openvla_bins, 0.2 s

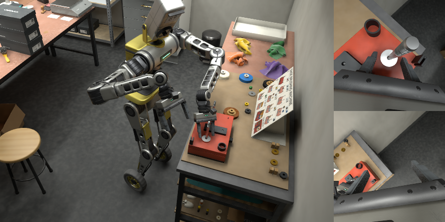R 47 49 1255, 35 90 24, -75 43 -51, 110. L 210 125 1530, 10 99 14, -98 12 -19, 61. Base. Camera 1232, 3 -74 -67

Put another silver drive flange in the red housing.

128 128 128 128 128 128 255 132 101 122 131 126 126 142 128 128 128
